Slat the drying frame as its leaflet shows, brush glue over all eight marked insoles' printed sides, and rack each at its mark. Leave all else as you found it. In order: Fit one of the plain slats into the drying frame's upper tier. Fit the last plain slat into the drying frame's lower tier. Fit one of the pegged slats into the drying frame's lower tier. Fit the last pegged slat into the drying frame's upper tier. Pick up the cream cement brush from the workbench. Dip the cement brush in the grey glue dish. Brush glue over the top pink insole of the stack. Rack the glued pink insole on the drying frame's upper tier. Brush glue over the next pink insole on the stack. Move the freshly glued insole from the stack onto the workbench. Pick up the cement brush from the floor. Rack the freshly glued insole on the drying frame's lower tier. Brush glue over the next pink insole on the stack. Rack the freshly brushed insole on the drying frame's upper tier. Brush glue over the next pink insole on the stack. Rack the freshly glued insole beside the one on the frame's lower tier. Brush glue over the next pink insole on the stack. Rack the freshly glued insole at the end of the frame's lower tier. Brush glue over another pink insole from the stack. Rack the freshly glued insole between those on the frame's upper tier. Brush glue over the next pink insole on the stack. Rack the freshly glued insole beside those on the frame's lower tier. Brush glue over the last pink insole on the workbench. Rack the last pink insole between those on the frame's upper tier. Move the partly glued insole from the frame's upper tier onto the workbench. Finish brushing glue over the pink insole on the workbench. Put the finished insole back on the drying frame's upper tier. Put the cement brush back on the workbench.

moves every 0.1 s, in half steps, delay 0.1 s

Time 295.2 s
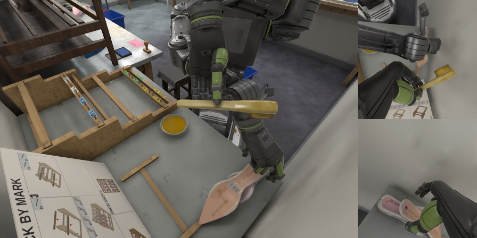C548 R553619310500600500560500420072t515503624i523590625m506590625r490540566l479539560e502573395 L516556312495534406478408468004t513462623i521445627m505442625r488442620l472435610e574539377

hold
hold
hold
hold
hold
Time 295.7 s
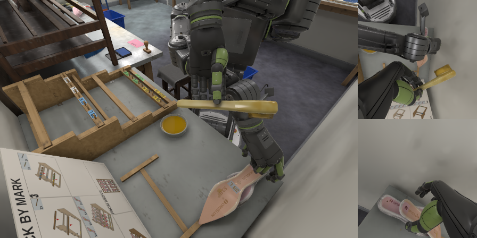C548 R553619310500600500560500420072t515503624i523590625m506590625r490540566l479539560e502573395 L516556312495534406478408468004t513462623i521445627m505442625r488442620l472435610e574539377

hold
hold
hold
hold
hold
